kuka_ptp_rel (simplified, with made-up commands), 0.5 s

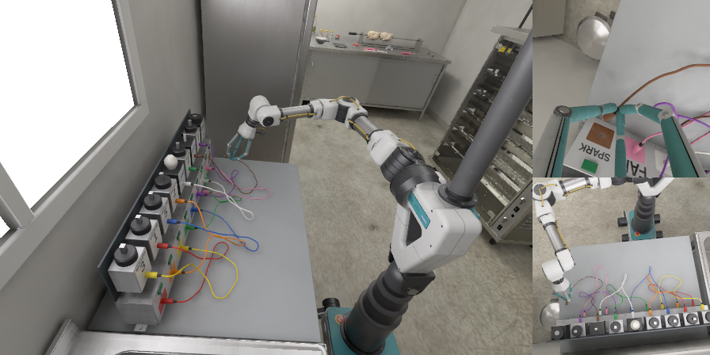R joints 114 77 -111 98 84 -65 -64, 651 -543 55, 39 -1 -92, 5 100 2, 3, tips 0 -15 198, 4 1 199, -4 1 200. Torso joints 274. Base. Camera 533 520 781, -4 -79 -61, -100 -2 9

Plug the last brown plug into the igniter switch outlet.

PTP_REL {A1 -1.76, A2 -2.80, A3 0.36, A4 -3.95, A5 2.04, A6 1.94, A7 -4.02}
GRIP(4.6)
